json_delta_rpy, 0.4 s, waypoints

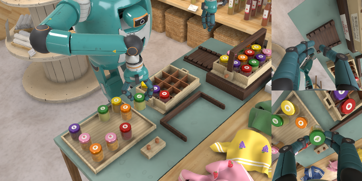R 456 -275 945, 0 3 -100, 57 82 2, 38, tips 0 -28 145, 12 28 146, -12 27 146. L 340 296 961, -1 0 -100, 87 -50 -1, 12, tips 0 15 146, 12 -14 147, -12 -14 146. Base. Camera 1131 -807 1711, -60 46 -65, 66 74 -8

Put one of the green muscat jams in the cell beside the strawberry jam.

{"right": {"position": {"x": -0.2, "y": 68.1, "z": 3.5}, "rotation": {"roll": 1.1, "pitch": 3.2, "yaw": 26.3}, "grip": 0.18, "thumb": {"thumb_x": 0.0, "thumb_y": 27.3, "thumb_z": -10.6}, "index": {"index_x": 0.0, "index_y": -21.9, "index_z": -6.9}, "middle": {"middle_x": 0.0, "middle_y": -21.9, "middle_z": -7.0}}, "left": {"position": {"x": 0.0, "y": 0.1, "z": 0.0}, "thumb": {"thumb_x": 0.0, "thumb_y": 0.0, "thumb_z": 0.1}, "index": {"index_x": 0.0, "index_y": 0.7, "index_z": 0.0}, "middle": {"middle_x": 0.0, "middle_y": 0.7, "middle_z": 0.0}}}
